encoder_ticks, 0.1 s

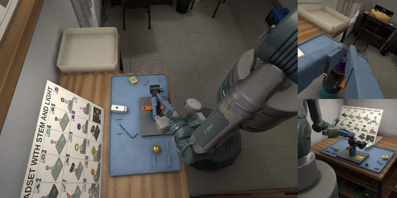R joints -53 54 107 -70 81 -22, 484 218 171, 58 -77 -26, -79 -61 6, 7. Torso joints 263. Camera 464 571 801, 8 -48 -88, -98 -22 3
1445,2657,3270,1249,2969,1802,7,263

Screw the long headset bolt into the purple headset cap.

1460,2682,3194,1334,3018,1767,6,263
